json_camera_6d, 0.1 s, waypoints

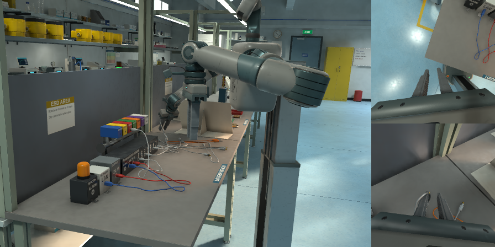R -158 32 2290, -34 69 64, 84 -8 53, 27. L 22 37 1068, -4 98 20, -22 -21 95, 27. Base. Camera 1405, 4 -98 -21
{"right": {"position": [-0.158, 0.032, 2.290], "rotation": [-0.419, -0.716, 0.559, 0.843, -0.079, 0.532], "gripper": 0.027}, "left": {"position": [0.022, 0.037, 1.068], "rotation": [-0.974, 0.011, -0.225, -0.223, -0.207, 0.953], "gripper": 0.027}, "base": [0.000, 0.000, 0.000]}

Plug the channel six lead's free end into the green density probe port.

{"right": {"position": [-0.158, 0.032, 2.291], "rotation": [-0.429, -0.716, 0.550, 0.835, -0.082, 0.544], "gripper": 0.027}, "left": {"position": [0.021, 0.037, 1.068], "rotation": [-0.974, 0.006, -0.228, -0.224, -0.206, 0.953], "gripper": 0.027}, "base": [0.000, 0.000, -0.001]}
